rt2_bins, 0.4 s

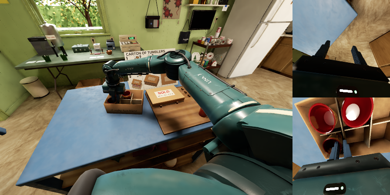R 581 -76 73, 5 6 -100, -49 -87 -8, 13. L 445 328 198, 27 0 -96, -24 97 -7, 68. Base. Head -27 40. Camera 105 -38 474, 68 -35 -65, -45 -89 0

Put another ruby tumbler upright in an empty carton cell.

0 118 113 167 126 129 131 224 128 128 128 128 128 128 97 128 128 128 128 128
